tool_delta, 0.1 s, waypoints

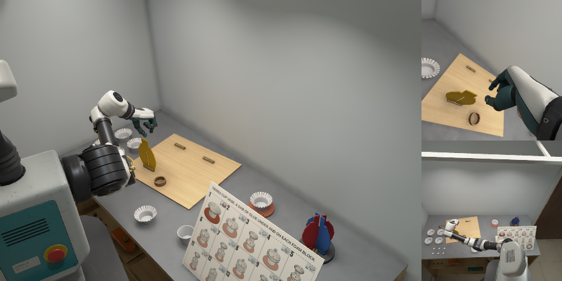R -302 911 1361, 13 99 0, 73 -10 68, 6, tips 15 32 124, 15 62 125, 6 43 74, -10 40 66, -22 39 59. Base. Camera 1117, -3 58 81, 100 6 0

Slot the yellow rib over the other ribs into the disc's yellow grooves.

R501499515500500500508t500494500i499506500m500500500r500500500l500500499 B500500500
